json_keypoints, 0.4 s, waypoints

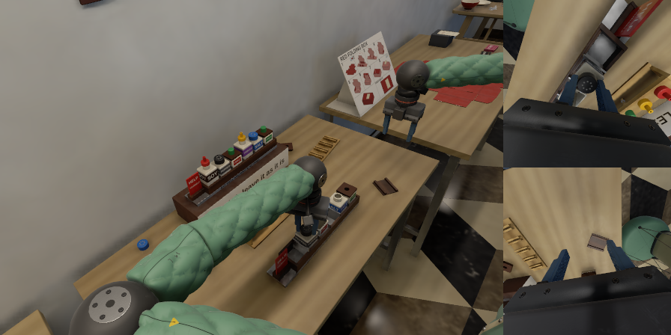R 644 -360 182, 0 0 -100, -98 -18 0, 70. L 606 106 98, 0 0 -100, 84 54 0, 34. Camera 216 522 807, 64 -42 -64, -60 -79 -9
{"right": {"points": [643.9, -360.2, 302.3, 688.3, -352.0, 182.4, 599.5, -368.0, 182.3]}, "left": {"points": [606.4, 105.9, 218.0, 629.1, 120.2, 97.9, 583.1, 91.1, 98.1]}}

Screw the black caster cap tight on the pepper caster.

{"right": {"points": [643.9, -360.3, 302.5, 688.3, -352.2, 182.5, 599.5, -368.3, 182.5]}, "left": {"points": [606.3, 105.7, 217.7, 635.1, 124.0, 97.6, 576.6, 87.2, 97.9]}}
